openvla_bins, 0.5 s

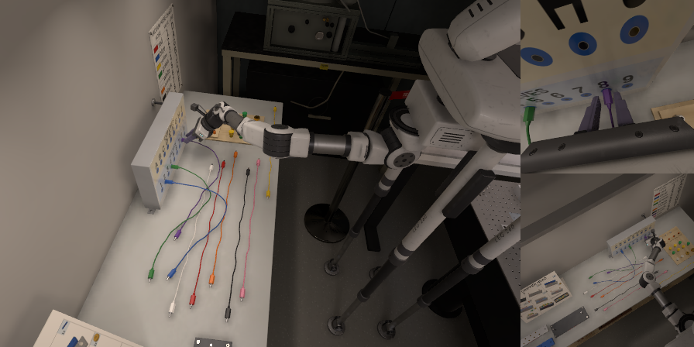R -309 -151 1301, -76 39 53, 10 -73 68, 25. Base. Camera 1760, 9 -67 -74

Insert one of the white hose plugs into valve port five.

152 129 108 122 168 172 66 128 128 128
